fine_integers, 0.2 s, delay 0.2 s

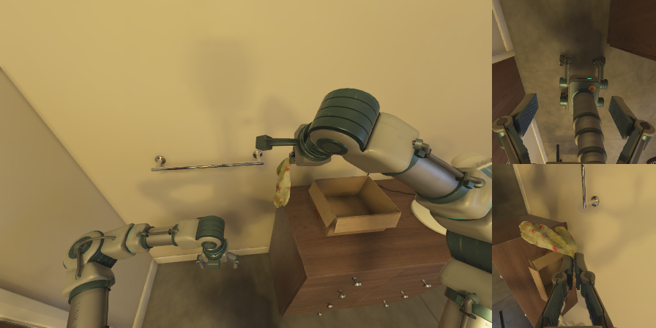R 489 -124 1312, 64 0 -77, 77 1 64, 2. L 379 91 933, 0 0 -100, 0 -100 0, 96. Base. Head 0 40. Camera 139 1 1587, 76 0 -65, 0 -100 0
48888,-12395,131179,18079,18251,6595,199,37919,9095,93295,31387,1,-8,9600,0,0,0,-16,6976

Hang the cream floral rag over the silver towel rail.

48851,-12365,131193,18083,18250,6618,503,37895,9113,93294,31393,1,-4,9600,8184,5343,541,-14,6975
